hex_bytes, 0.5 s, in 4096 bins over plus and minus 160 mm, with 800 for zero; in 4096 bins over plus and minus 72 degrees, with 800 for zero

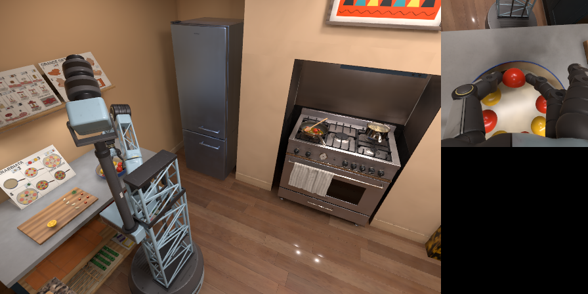R -854 1228 1448, 30 84 -46, -65 -17 -74, 45, tips 0 -36 176, 30 110 168, 0 32 178, -30 111 168. Base. Camera 1288, 0 57 82, 100 0 0

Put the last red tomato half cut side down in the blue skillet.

7577DD8D1800800800BB08007F480C80080080080082F80C800800800800800800
